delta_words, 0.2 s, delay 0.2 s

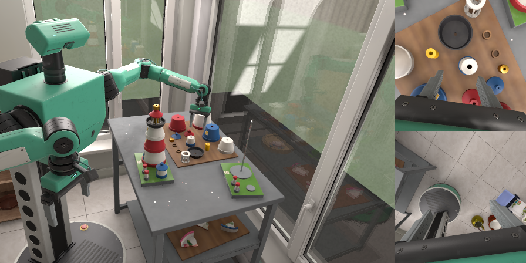R -266 588 585, 0 100 0, -37 0 -93, 110. L 89 824 1500, -7 96 -29, -97 0 23, 64. Base. Camera 945, 5 50 87, 99 -11 0

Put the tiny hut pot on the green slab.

R right 0 L left 16 down 22 near 9 tipnear 2 cw 17 tipleft 1 B500500500
